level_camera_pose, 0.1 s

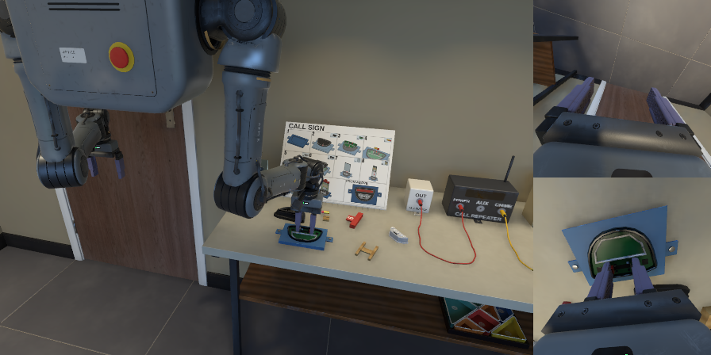R 133 633 950, 0 100 0, -96 0 27, 35. L -567 523 1126, 0 100 0, -99 0 16, 94. Base. Camera 1416, 0 43 90, 100 -1 0
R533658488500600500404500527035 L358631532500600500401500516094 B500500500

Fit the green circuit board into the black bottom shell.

R533658488500600500404500527050
